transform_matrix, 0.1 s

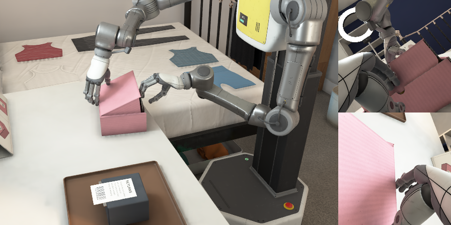R 711 -79 875, -10 -31 -94, 68 67 -30, 95, tips 9 -6 134, 24 106 136, 7 106 136, -11 103 131. L 551 -10 864, 69 -12 -72, -71 13 -70, 33, tips 14 -26 135, 25 -76 135, 6 -74 135, -11 -76 131. Base. Camera 948 1263 1578, -31 -80 -51, -94 35 1
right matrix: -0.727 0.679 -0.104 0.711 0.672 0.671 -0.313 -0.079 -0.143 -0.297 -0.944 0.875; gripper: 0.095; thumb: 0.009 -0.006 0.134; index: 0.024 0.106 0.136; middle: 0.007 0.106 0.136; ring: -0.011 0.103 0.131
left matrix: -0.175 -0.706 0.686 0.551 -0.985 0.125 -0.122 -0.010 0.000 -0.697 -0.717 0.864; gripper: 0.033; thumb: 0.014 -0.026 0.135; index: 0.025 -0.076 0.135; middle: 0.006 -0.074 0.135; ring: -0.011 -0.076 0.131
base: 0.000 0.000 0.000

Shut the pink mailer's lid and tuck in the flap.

right matrix: -0.712 0.696 -0.090 0.708 0.688 0.667 -0.285 -0.080 -0.138 -0.265 -0.954 0.870; gripper: 0.079; thumb: 0.009 0.004 0.136; index: 0.025 0.100 0.137; middle: 0.007 0.105 0.136; ring: -0.011 0.102 0.131
left matrix: -0.175 -0.708 0.684 0.553 -0.985 0.126 -0.122 -0.009 0.000 -0.695 -0.719 0.862; gripper: 0.036; thumb: 0.015 -0.026 0.135; middle: 0.006 -0.080 0.136
